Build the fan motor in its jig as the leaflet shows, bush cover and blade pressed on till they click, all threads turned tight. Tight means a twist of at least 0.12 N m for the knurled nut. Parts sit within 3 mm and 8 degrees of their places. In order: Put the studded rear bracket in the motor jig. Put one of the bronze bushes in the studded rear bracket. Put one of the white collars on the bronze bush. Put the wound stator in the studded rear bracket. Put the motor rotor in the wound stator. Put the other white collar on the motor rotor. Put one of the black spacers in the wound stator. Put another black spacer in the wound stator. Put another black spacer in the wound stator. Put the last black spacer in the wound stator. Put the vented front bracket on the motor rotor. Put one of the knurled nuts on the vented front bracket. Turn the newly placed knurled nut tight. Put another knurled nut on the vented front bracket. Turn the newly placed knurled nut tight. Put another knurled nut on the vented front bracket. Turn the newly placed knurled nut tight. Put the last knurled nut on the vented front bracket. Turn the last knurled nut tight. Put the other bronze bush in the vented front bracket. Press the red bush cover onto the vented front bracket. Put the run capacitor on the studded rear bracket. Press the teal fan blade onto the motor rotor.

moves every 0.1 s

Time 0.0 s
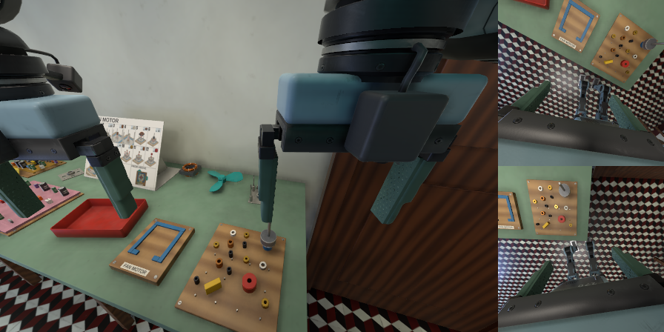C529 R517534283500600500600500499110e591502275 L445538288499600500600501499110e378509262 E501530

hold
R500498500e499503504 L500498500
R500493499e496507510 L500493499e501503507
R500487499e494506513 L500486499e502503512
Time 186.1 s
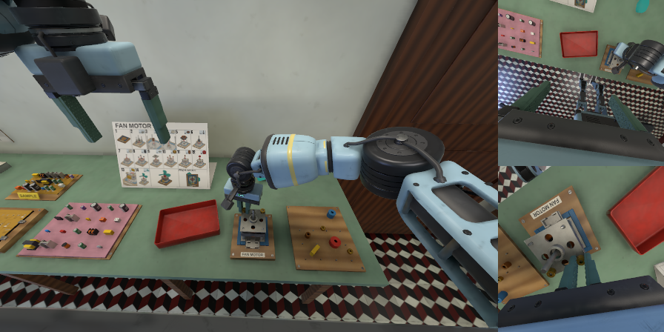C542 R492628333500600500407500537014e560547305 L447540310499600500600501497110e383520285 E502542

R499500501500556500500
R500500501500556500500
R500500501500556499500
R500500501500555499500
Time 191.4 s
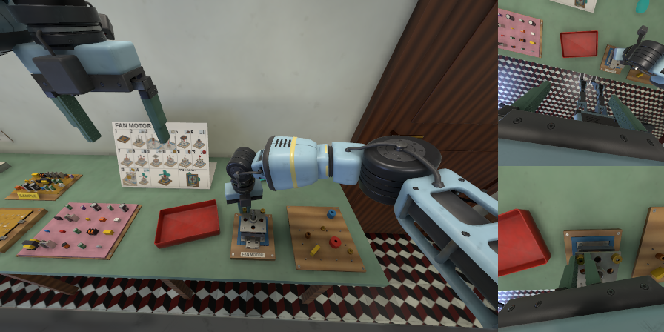C542 R493628333500600500600500508014e562551305 L447539310499600500600501497110e383520285 E502542

R500500500501556500500e498496500
R500500500500556500500
R500500500500555500500
R500500500500555499500
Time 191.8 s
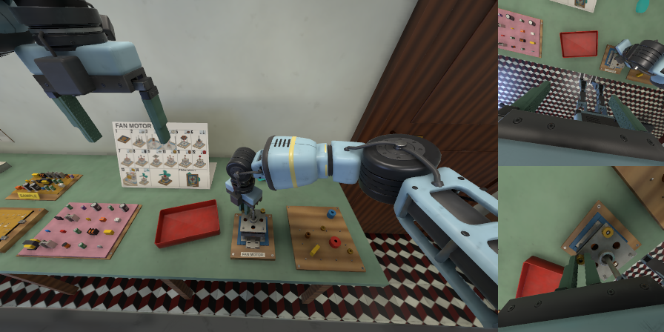C542 R493628334500600500572500430014e561551305 L447540310499600500600501497110e383520285 E502542

R500500500500556499500
R500500500501556499500
R500500500501555500500e499496500
R500500500501555500500
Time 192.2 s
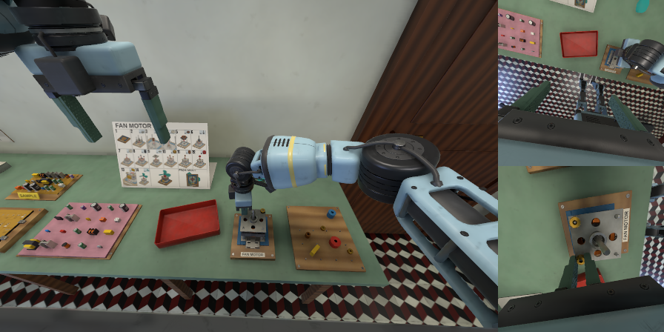C542 R493628334500600500495500400014e561550305 L447540310499600500600501497110e383520285 E502542

R500500500500555500500
R500500500500556500500
R500500500500556500500
R500500500500556499500e499495500
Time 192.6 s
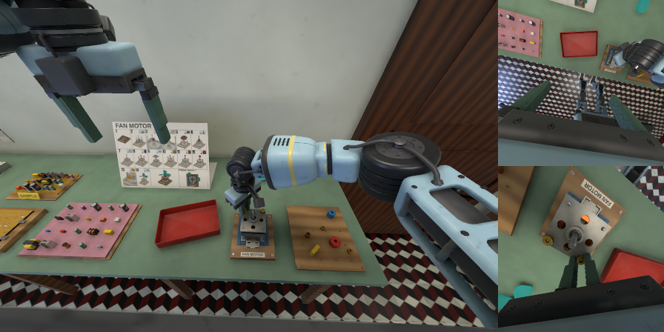C542 R493628334500600499422499437014e561550305 L447540310499600500600501497110e383520285 E502542

R500499500500555499500
R500499500501555499500
R500499500501555500500
R500499500501556500500
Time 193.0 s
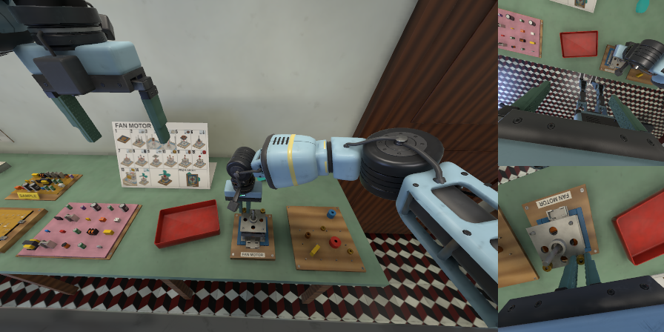C542 R493628334500600499401500516014e560548305 L447539310499600500600501497110e383520285 E502542

R500499500500556500500
R500499500500556500500e498494500
R500499500500556499500
R500499500500556499500
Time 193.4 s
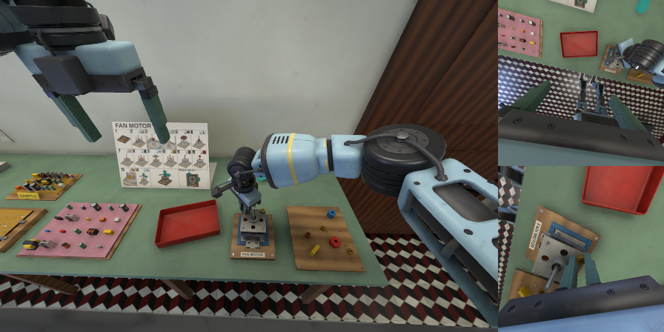C542 R493628334499600500447500585014e560546305 L447539310499600500600501497110e383520285 E502542

R500499500501555500500
R500499500501543500500
R500499500500521500500
hold
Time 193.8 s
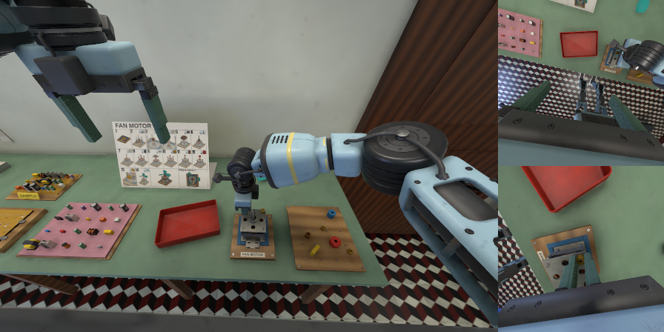C542 R493628334499600500504500600014e560545305 L447540310499600500600501497110e383520285 E502542

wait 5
R499498500
hold
hold
R500498500500500500510
R500498500500500500509
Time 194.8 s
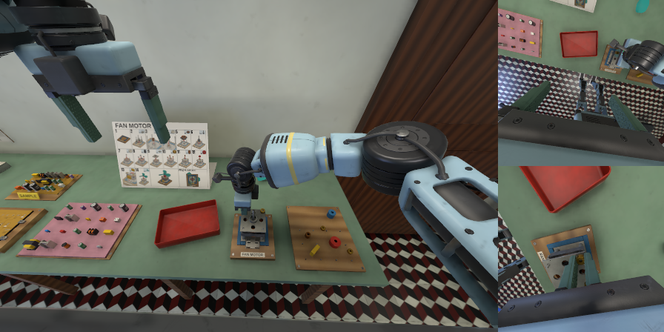C542 R493628334499600500505500600017e559545305 L447539310499600500600501497110e383520285 E502542

hold
hold
R500501500500487500500
R500501500500465500500
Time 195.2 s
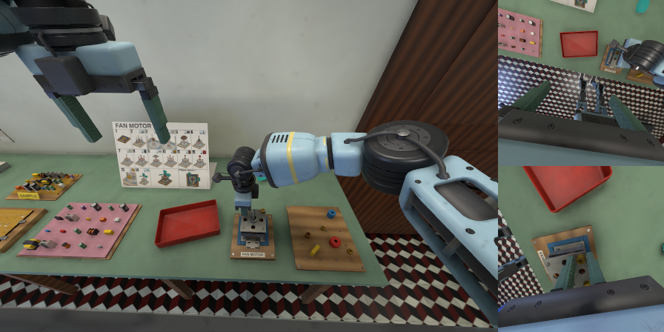C542 R493627334499600500497500600023e560545305 L447540310499600500600501497110e383520285 E502542

R500501500499450500500
R500500500499445500500
R500499500500444500500
R500500500500444500500
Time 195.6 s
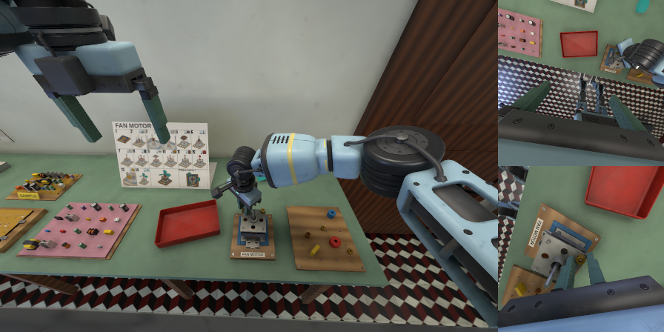C542 R493627334499600499426500567023e560547305 L447540310499600500600501497110e383520285 E502542

R500500500500445500500e500500500
R500500500500445500500
R500500500500444500500
R500500500499445500500
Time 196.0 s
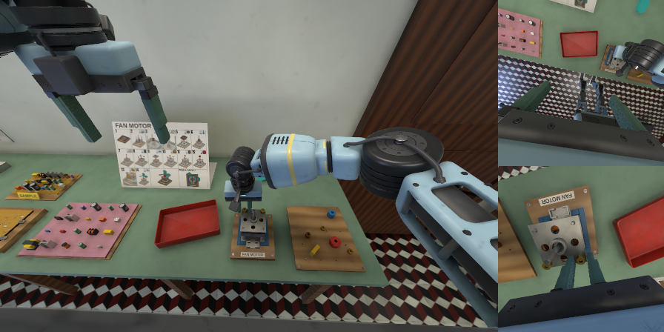C542 R493627334500600500401500489023e560548305 L447539310499600500600501497110e383520285 E502542

R500500500499445500500
R500500500500444501500
R500500500500444501500
R500500500500445500500
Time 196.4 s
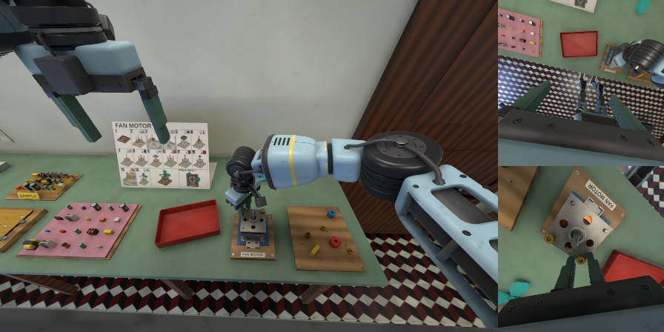C542 R493627334500600500442500418023e561549305 L447539310499600500600501497110e383520285 E502542

R500500500499445500500
R500500500499444500500
R500500500500444500500e500498500
R500500500500445500500
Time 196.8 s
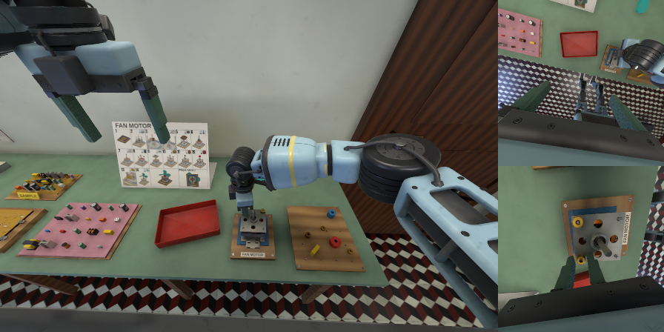C542 R493627334501600500523500403023e561550305 L447539310499600500600501497110e383520285 E502542

R500499500499445500500
R500500500499444500500
R500500501500444500500
R500500500500444500500
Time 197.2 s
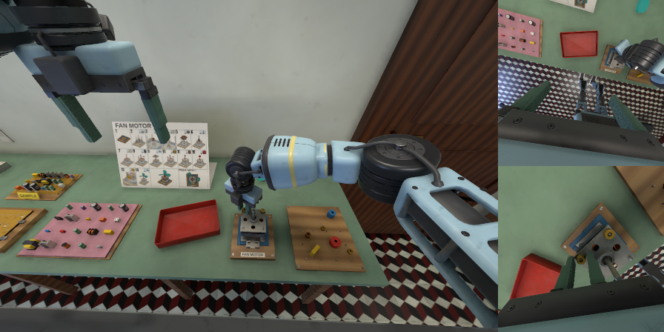C542 R493627334501600501588500452023e561551305 L447539310499600500600501497110e383520285 E502542

R500500500499445500500
R500500500499445500500
R500500500499444500500
R500500500500444500500
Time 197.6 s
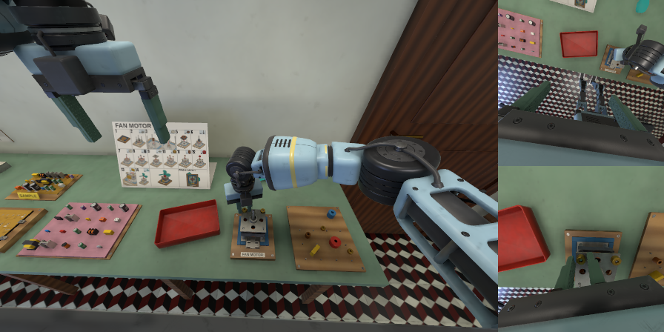C542 R493627334500600500594500534023e561552305 L447539310499600500600501497110e383520285 E502542

R500500500500457501500
R500500500500480500500
R500500500500495500500
hold
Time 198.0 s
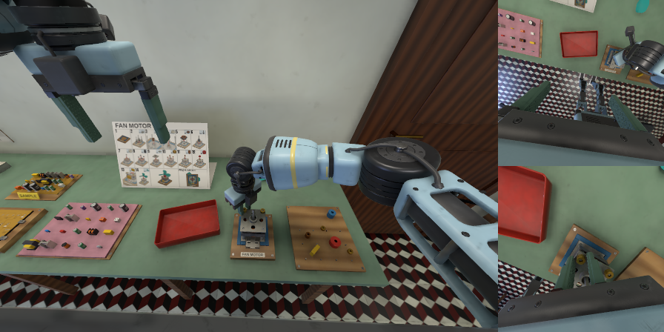C542 R493627334500600501573500568023e562552305 L447539310499600500600501497110e383520285 E502542

hold
R500500500500501500487
hold
hold
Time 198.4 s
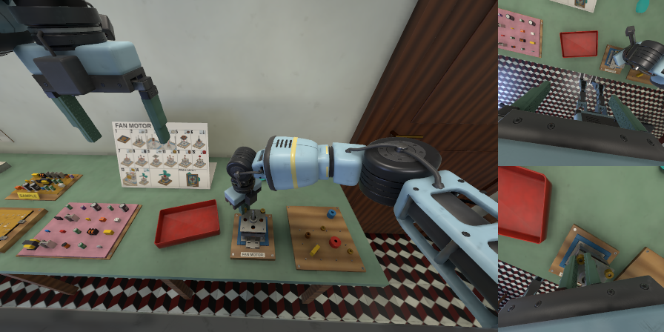C542 R493627334500600501574500567014e562552305 L447539310499600500600501497110e383520285 E502542

R500500500500500500494
R500500500500512500500e498496500
R500500500500535500500
R500500500500550500504
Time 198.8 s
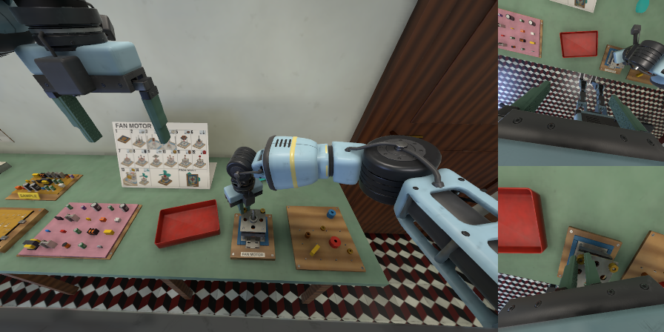C542 R493627334500600500592500538014e562551305 L447540310499600500600501497110e383520285 E502542

R500500500500555500500
R500500500500556499500
R500500500500556499500
R500500500501556500500e498496501
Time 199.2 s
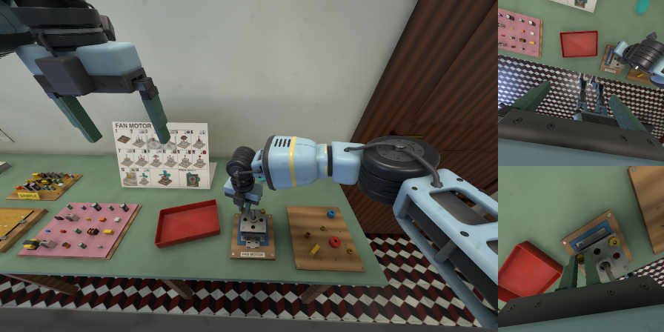C542 R493627334500600500590500456014e561551305 L447540310499600500600501497110e383520285 E502542

R500500500501555500500
R500500500500555499500
R500500500500556500500
R499500500501555500500
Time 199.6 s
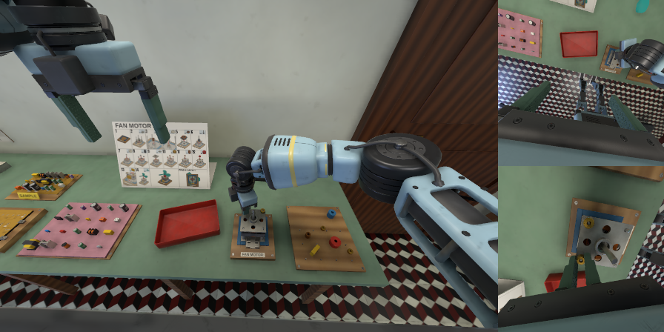C542 R493627334500600500527499404014e561550305 L447539310499600500600501497110e383520285 E502542

R499500500501555499500
R499500500500556500500e498496500
R500500500500556500500
R500500500501556500500
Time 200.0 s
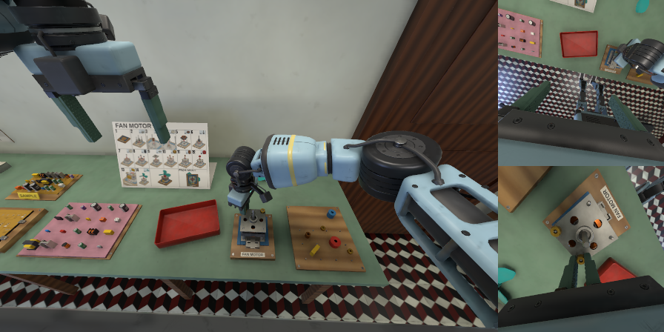C542 R493627334500600499446499416014e560549305 L447540310499600500600501497110e383520285 E502542

R500500501501556500500
R500500501500555499500
R500500501500555499500
R500500501501555499500
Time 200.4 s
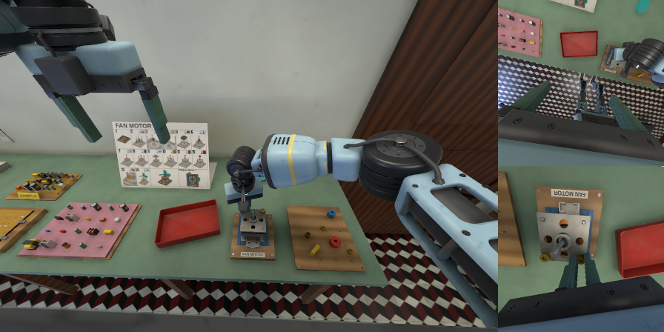C542 R493627334500600499401500485014e560549305 L447540310499600500600501497110e383520285 E502542

R500500501501556499500e499494500
R500500501501556500500
R500500501501555499500
R500500501501555499500
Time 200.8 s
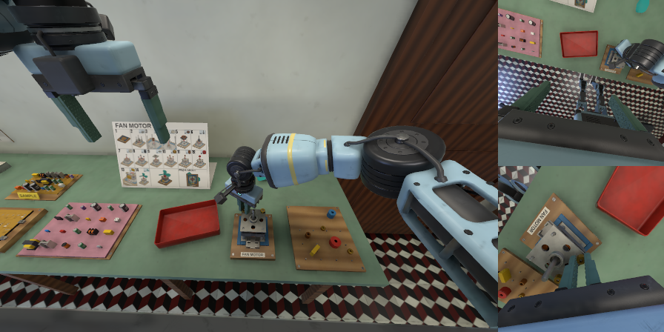C542 R493627334500600499423500564014e560547305 L447539310499600500600501497110e383520285 E502542

R500500500501556500500
R500500500500556500500e498493500
R500500500500555500500
R500500500500543500500
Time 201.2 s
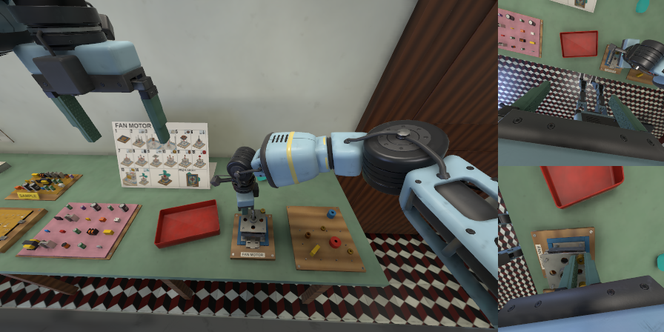C542 R493627334499600500494500600014e559544305 L447539310499600500600501497110e383520285 E502542

R500500500500521500500
hold
hold
hold
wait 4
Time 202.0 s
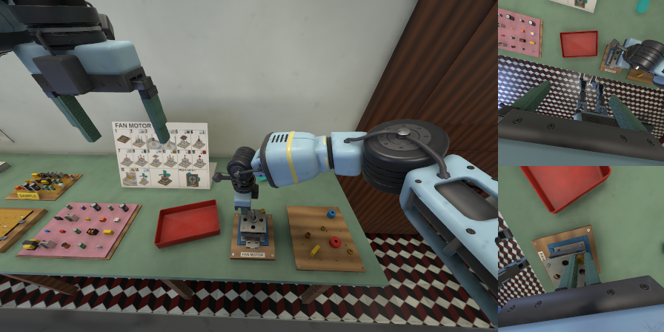C542 R493627334499600500504500600014e559544305 L447539310499600500600501497110e383520285 E502542

R500501500500500499510
R500501500500500499509
R500500500500500500500
hold
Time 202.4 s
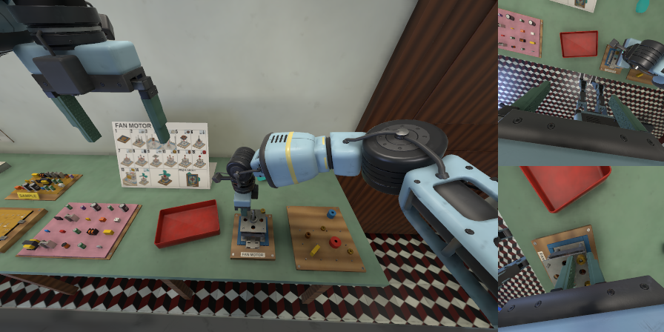C542 R493627334500600500505500600023e559544305 L447539310499600500600501497110e383520285 E502542

R500500500500487500500
R500500500500464500500
R500500500500449500500
R500500500499445500500
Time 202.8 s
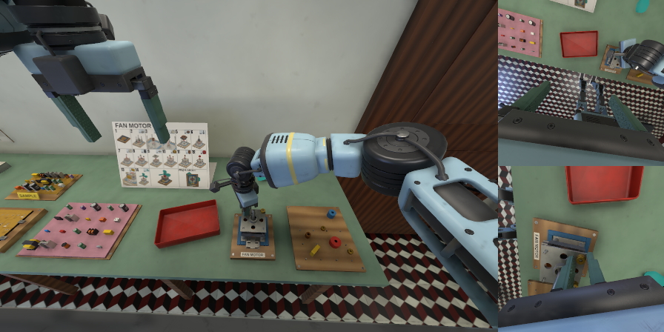C542 R493627333500600500450500587023e559545305 L447539310499600500600501497110e383520285 E502542

R500501500499444500500
R500501500500444501500
R500500500500444501500
R500500500500443500500
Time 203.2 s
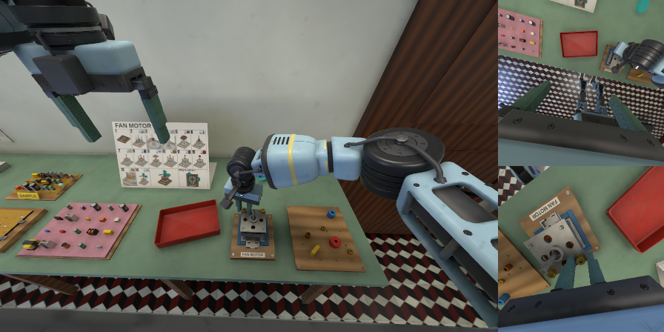C542 R492627334499600499402500519023e560548305 L447539310499600500600501497110e383520285 E502542

R500500500500443500500
R500500500499444500500
R501500500499445500500
R500500500500444500500e500499500
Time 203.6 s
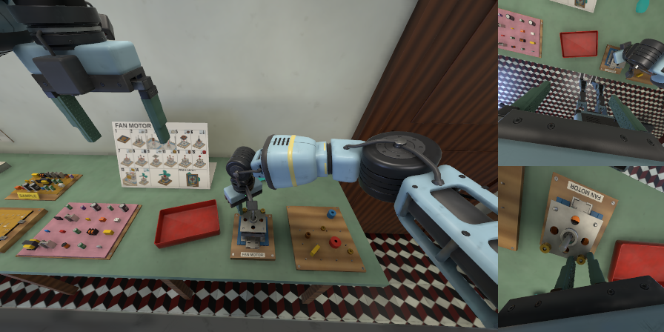C542 R493628333500600499421500439023e560549305 L447539310499600500600501497110e383520285 E502542

R500500500500443501500
R500500500499443500500
R500500500499444500500
R499500500500444501500
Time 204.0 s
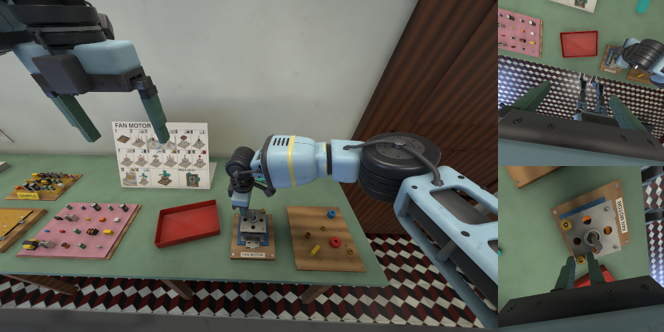C542 R492627333501600499495499400023e560550305 L447539310499600500600501497110e383520285 E502542

R500500500500444501500
R500500500500443500500
R500500500500443500500
R500500500499444500500e499499500
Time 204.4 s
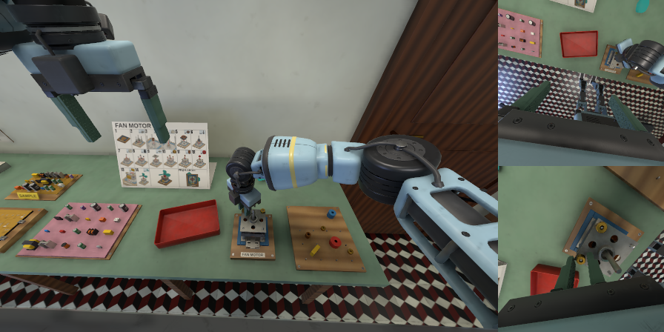C542 R493627333500600500572500431023e561551305 L447539310499600500600501497110e383519285 E502542

R500500500499444500500
R500500501500444500500
R500501500500457500500
R500500500500479500500
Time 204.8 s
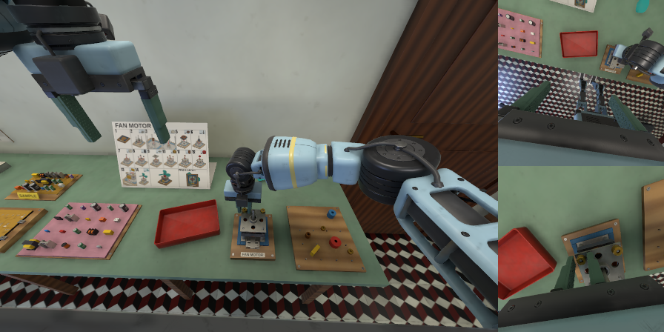C542 R492628334500600501600500494023e561551305 L447539310499600500600501497110e383520285 E502542

hold
hold
R500500500500500500487
hold
hold
